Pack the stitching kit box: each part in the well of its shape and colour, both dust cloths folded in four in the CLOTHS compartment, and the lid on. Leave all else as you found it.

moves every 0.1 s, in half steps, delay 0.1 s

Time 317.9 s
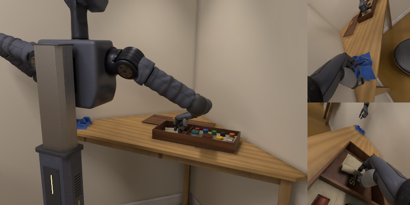C513 R536626613481598509412479543000t515542622i516557624m506545563r490543556l478541551e545565529 L360602645500600500403500475017t515475625i515431625m506457575r490460566l479461560e298500598

R500502500
hold
Rt503519492
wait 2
Rt502520491i503480491
hold
Ri501480491
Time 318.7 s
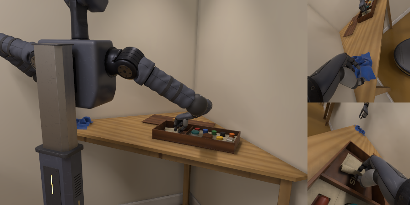C513 R536626613481598509412479543000t516543622i522556624m506545563r490543556l478541551e545565530 L360602645500600500403500475017t515475625i515431625m506457575r490460566l479461560e298500598

R498498499t503515493i496483492l500500501
R497498500t505502499i495493496m500499504r500499502l501498502
R499498502t505486503i496506501m500500506r500498505l501498505
R499498502t506482504i497512502m500498508r500498509l501498507
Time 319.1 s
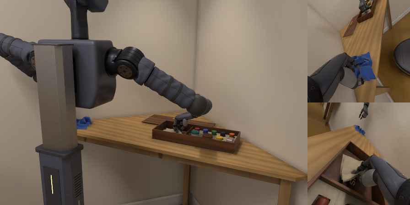C513 R536626613481598509412479543000t509545621i519554623m506544565r490542557l478540552e545565530 L360602645500600500403500475017t515475625i515431625m506457575r490460566l479461560e298500598

Rt507482503i497514502l500499506
Rt502491501i498508501m500499504
Rt500498500r500500502
Ri499499500m500501502
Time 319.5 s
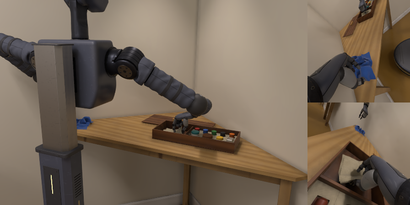C513 R536625613481598509412479543014t516526624i516567625m506542572r490540565l479539559e545565530 L360602645500600500403500475017t515475625i515431625m506457575r490460566l479461560e298500598

Ri500499500
Ri500499500
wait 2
R501496498l500500501
R501494498
R501490498
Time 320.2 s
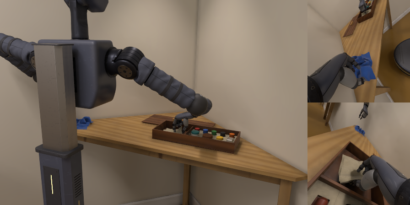C513 R536625613481598509412479543013t515527624i515567626m506543574r490540566l478539560e546564529 L360602645500600500403500475017t515475625i515431625m506457575r490460566l479461560e298500598

R501486498
R504482498
R504480498
R504480498
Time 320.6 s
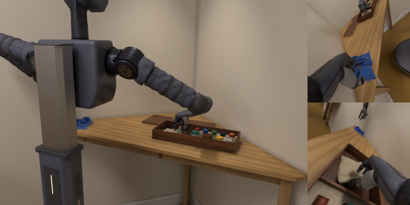C513 R536621613481598509412479543013t515527624i515567626m506543574r490540566l478539560e546563528 L360602645500600500403500475017t515475625i515431625m506457575r490460566l479461560e298500598

R504478498500498497500
R504478498499498494500
R503478500499500494500
R503480500498500496500
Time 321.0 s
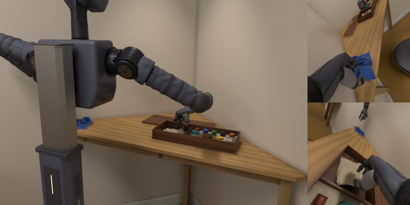C513 R537617612484598508411482543013t515527624i515567626m506543574r490540566l478539560e548561527 L360602645500600500403500475017t515475625i515431625m506457575r490460566l479461560e298500598

R504480498496500495500
R504480498496500495500
R503478500498500496500
R503480500498500496500
